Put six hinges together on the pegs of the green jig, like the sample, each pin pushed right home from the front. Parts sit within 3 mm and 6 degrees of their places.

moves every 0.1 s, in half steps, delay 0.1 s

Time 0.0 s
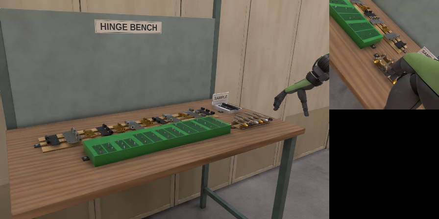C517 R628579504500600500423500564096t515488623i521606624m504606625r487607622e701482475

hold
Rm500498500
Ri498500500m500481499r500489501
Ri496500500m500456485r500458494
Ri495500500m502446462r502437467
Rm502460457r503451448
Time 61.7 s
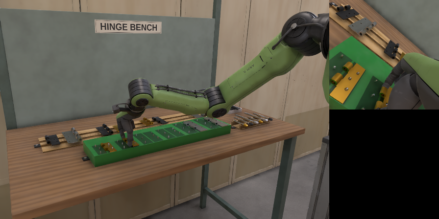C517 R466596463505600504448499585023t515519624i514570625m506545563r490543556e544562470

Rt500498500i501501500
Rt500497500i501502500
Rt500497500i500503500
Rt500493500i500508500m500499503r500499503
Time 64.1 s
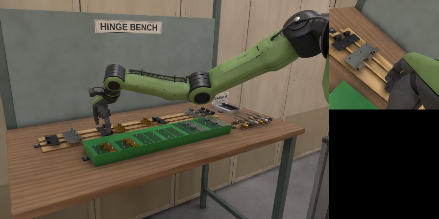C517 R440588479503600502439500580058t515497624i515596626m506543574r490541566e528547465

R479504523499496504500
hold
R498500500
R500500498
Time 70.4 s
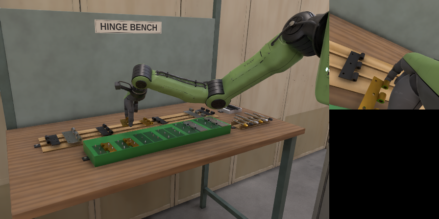C517 R464589495491600498472499596045t514506624i515589626m506544563r490542556e547558484

B500500501
B500500510
B501500527
R499498496500498500500 B501500546
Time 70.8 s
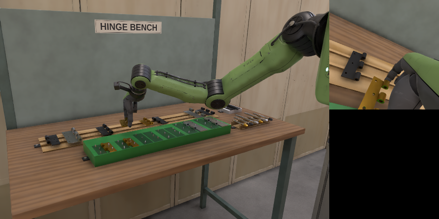C517 R461589490491600498469499595045t514506624i515589626m506544563r490542556e545558481

R497498494 B501500558
B501500562
B502500559
B501500548
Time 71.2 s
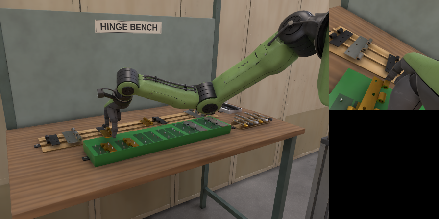C517 R449589459492600496453499588045t514506624i515589626m506544563r490542556e533558465

B500500531
hold
R501498504
hold
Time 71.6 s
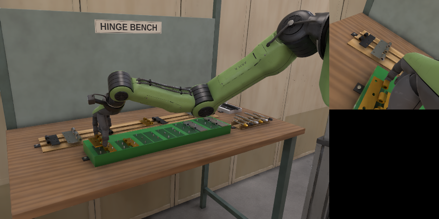C517 R447588450492600496448499585045t514506624i515589626m506544563r490542556e530558460

hold
R500500498
hold
hold
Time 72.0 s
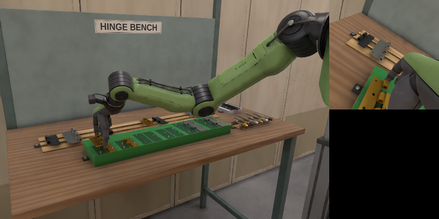C517 R447589450492600496448499585045t514506624i515589626m506544563r490542556e531558460

hold
hold
R504508503500502500500
R509518507500502498500
R511520510502502498500
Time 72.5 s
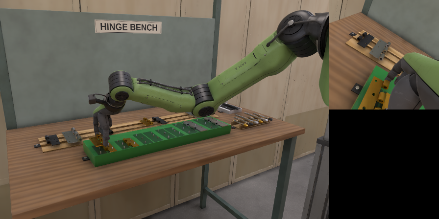C517 R447590451492600496449499586045t514506624i515589626m506544563r490542556e531559460

R509516507
R504508503
R500502500
R500500500500500498500
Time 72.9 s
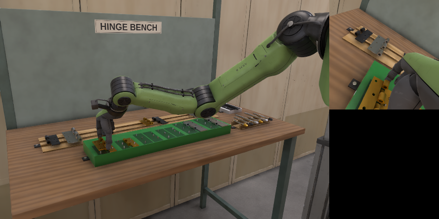C517 R448593452493600497449499586045t514506624i515589626m506544563r490542556e532560461

hold
hold
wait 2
R500500498
R500506498
